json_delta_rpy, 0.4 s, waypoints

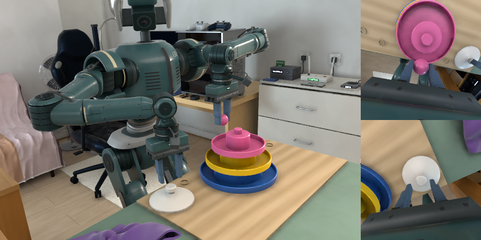R 415 -263 89, 0 1 -100, -28 -96 -1, 46. L 409 -14 188, 0 0 -100, 0 -100 0, 36. Base. Camera 1022 -797 526, -68 66 -32, 71 71 -5

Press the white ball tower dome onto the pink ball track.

{"right": {"position": {"x": 0.3, "y": 0.3, "z": -27.0}}, "left": {"position": {"x": 0.7, "y": 0.6, "z": -24.9}, "rotation": {"roll": 0.0, "pitch": 0.0, "yaw": 0.1}, "grip": 0.00}, "base": {"forward": 0.1, "left": 0.1, "turn_left": 0.0}}
